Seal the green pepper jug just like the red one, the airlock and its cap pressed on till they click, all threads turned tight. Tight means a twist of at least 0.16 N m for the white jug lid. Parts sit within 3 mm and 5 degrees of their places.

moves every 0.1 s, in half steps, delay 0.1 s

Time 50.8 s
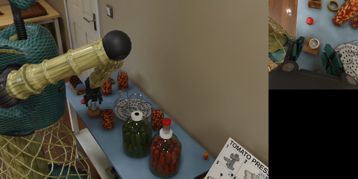C534 R435759610486586550596500527066e485624511

R495540523
R495530517
R498518511
R499508507
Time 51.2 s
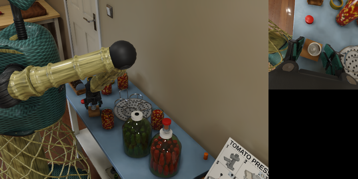C534 R434767615486586550596500527066e488634514

hold
hold
R499498499500500500460
R499500499500500500460
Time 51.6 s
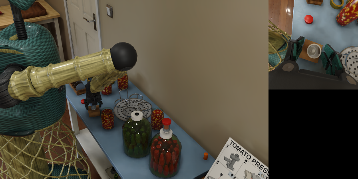C534 R433768615486586550596500527066e488634514

R500500500500500500460
R500500500500500500460
R500500500500500500490
R500500500500500500490
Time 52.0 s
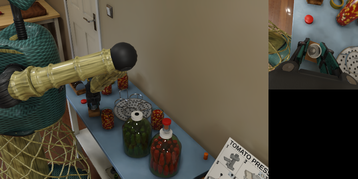C534 R433768615486586550596500527033e488634514

R500500500500500500490
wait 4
R500484500
R501468499
R508456494
R518448489500502500500
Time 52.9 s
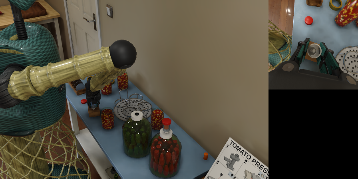C534 R434763615486586550596500527033e485627514

R535436478496510502500
R548426466493520502500
R557424460490528502500
R561428458490534502500
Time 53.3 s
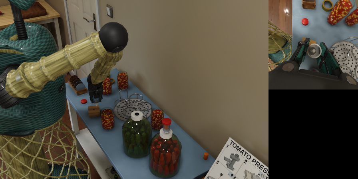C534 R442749609491587548599501516033e473601511

R560434460490536502500
R558440461490536502500
R557444463490536502500
R555448464492538500500
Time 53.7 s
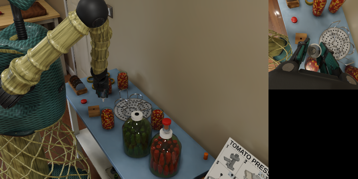C534 R455735600502590543599503489033e453577514

R554450463493538499500
R552452461494536497500
R552454461496536499500e395434580
R551458460496538499500e400446587
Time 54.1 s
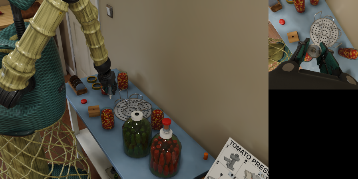C534 R467724592514592537592502462033e432561527

R551464457496538496500e426466559
R549474450496538496500e454480526
R547482438498538496500e482488484
R543482433501536496500e508494430
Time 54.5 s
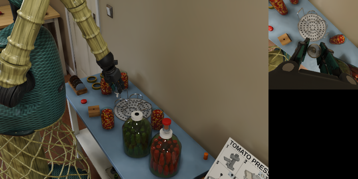C534 R478716582525592529577499437033e420555533

R537480431501536496500e527500377
R536478429501538493500e528506365
R537478425501538493500e516508378
R537476425504538493500e501506400
